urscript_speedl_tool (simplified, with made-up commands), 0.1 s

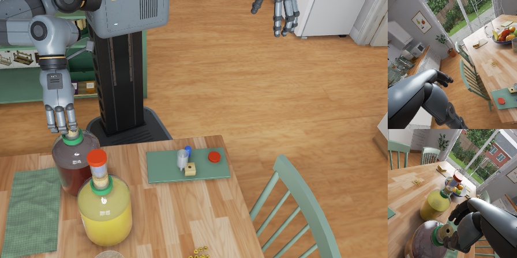R -257 665 617, -1 100 1, 22 1 -98, 37, tips 16 20 124, 26 73 125, 6 74 125, -15 74 121. L 243 466 846, 0 100 0, -49 0 87, 96, tips 17 13 122, 29 -106 123, 6 -107 125, -18 -107 121. Camera 939, 7 73 68, 100 -9 0

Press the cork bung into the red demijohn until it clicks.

right: speedl(in_tool([0.000, 0.000, 0.000, 0.00, 0.00, 0.00]), a=5)
right: rq_move(156)
right: set_thumb([0.000, 0.000, 0.000])
right: set_index([0.000, 0.000, 0.000])
right: set_middle([0.000, 0.000, 0.000])
right: set_ring([0.000, 0.000, 0.000])
left: speedl(in_tool([0.000, 0.000, 0.000, 0.00, 0.00, 0.00]), a=5)
left: rq_move(0)
left: set_thumb([0.000, 0.000, 0.000])
left: set_index([0.000, 0.000, 0.000])
left: set_middle([0.000, 0.000, 0.000])
left: set_ring([0.000, 0.000, 0.000])
